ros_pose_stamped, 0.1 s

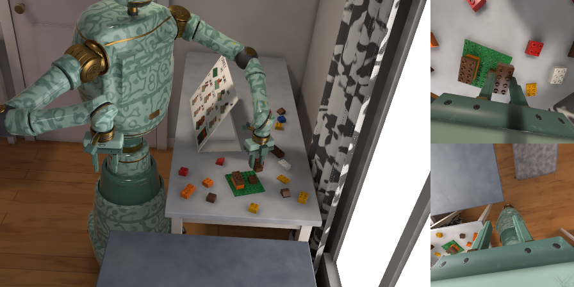R 303 -400 310, 0 0 -100, -81 -59 0, 45. L 523 185 76, -1 0 -100, 49 87 0, 30. Base. Camera 1170 -1159 1265, -43 68 -60, 81 58 7
right_pose: {position: {x: 0.3031, y: -0.3995, z: 0.3099}, orientation: {x: 0.892, y: -0.453, z: -0.001, w: 0.001}}
right_gripper: {position: 0.0455}
left_pose: {position: {x: 0.5228, y: 0.1845, z: 0.0763}, orientation: {x: -0.254, y: -0.967, z: 0.001, w: 0.003}}
left_gripper: {position: 0.0305}
base: {forward: 0.0000, left: 0.0000, turn_left: 0.000}

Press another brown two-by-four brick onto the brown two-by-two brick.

right_pose: {position: {x: 0.3029, y: -0.3994, z: 0.3101}, orientation: {x: 0.892, y: -0.453, z: -0.002, w: 0.000}}
left_pose: {position: {x: 0.5310, y: 0.1596, z: 0.0640}, orientation: {x: -0.299, y: -0.954, z: 0.001, w: -0.001}}
left_gripper: {position: 0.0207}
